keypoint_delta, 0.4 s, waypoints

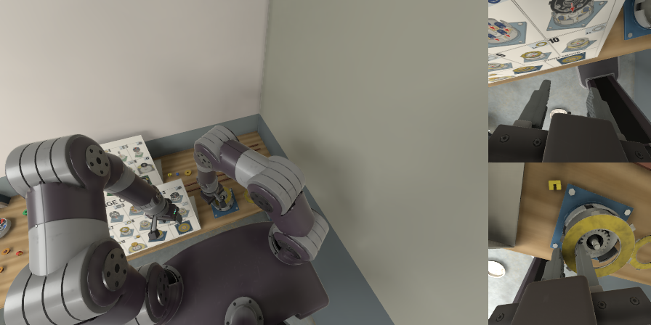R -139 800 329, 1 100 0, 65 -1 76, 21. L -292 709 210, 0 100 0, 100 0 -8, 54. Base. Camera 1755, 0 82 57, 100 0 0

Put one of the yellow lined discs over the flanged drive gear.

R502520502507500509493500491 L501500501498501498498499498 B500500500
